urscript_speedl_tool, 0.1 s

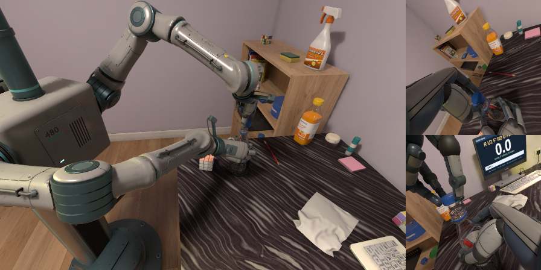R 169 480 576, 41 50 76, 88 0 -47, 60, tips 16 4 122, 21 75 123, 4 83 123, -13 77 120, -28 84 106. L 166 375 582, 0 100 1, -47 1 -88, 24, tips 14 -24 122, 24 -64 123, 6 -62 123, -8 -29 64, -17 -31 57. Camera 623, 1 60 80, 100 -2 0

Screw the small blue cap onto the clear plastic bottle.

speedl(in_tool([-0.001, -0.002, 0.005, 0.00, 0.00, 0.00]), a=5) # right
rq_move(147) # right
set_thumb([0.002, 0.090, -0.015]) # right
set_index([-0.004, -0.047, -0.015]) # right
set_middle([0.000, -0.024, -0.010]) # right
set_ring([0.000, 0.000, 0.000]) # right
set_little([0.001, -0.016, 0.003]) # right
speedl(in_tool([-0.007, 0.000, 0.012, 0.00, 0.00, 0.00]), a=5) # left
rq_move(230) # left
set_thumb([0.000, 0.000, 0.000]) # left
set_index([0.000, 0.000, 0.000]) # left
set_middle([0.000, 0.000, 0.000]) # left
set_ring([0.000, 0.000, 0.000]) # left
set_little([0.000, 0.000, 0.000]) # left
